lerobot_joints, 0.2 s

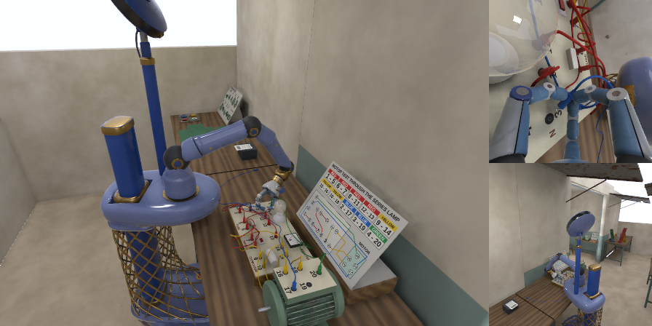R joints -17 65 8 82 -27 88 -130, 413 45 83, -54 -62 -56, -84 35 42, 7, tips 0 -14 132, 8 8 131, -6 8 130. Torso joints 585. Base. Camera 387 -1017 909, -4 88 -48, 100 5 1
{"j1.pos": -17.2, "j2.pos": 65.2, "j3.pos": 7.9, "j4.pos": 81.9, "j5.pos": -27.5, "j6.pos": 88.2, "j7.pos": -130.1, "grip.pos": 5, "thumb_x.pos": 0.0, "thumb_y.pos": -13.6, "thumb_z.pos": 132.0, "index_x.pos": 7.7, "index_y.pos": 7.7, "index_z.pos": 130.8, "middle_x.pos": -5.9, "middle_y.pos": 8.1, "middle_z.pos": 130.4, "t1.pos": 585.3, "forward.pos": 0.0, "left.pos": 0.0, "turn_left.pos": 0.0}

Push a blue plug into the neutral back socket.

{"j1.pos": -17.8, "j2.pos": 66.9, "j3.pos": 8.1, "j4.pos": 79.3, "j5.pos": -27.2, "j6.pos": 89.2, "j7.pos": -130.0, "grip.pos": 0, "thumb_x.pos": 0.0, "thumb_y.pos": -5.4, "thumb_z.pos": 127.5, "index_x.pos": 1.6, "index_y.pos": 0.7, "index_z.pos": 125.6, "middle_x.pos": -1.9, "middle_y.pos": 1.0, "middle_z.pos": 125.2, "t1.pos": 585.3, "forward.pos": -0.1, "left.pos": 0.1, "turn_left.pos": 0.0}
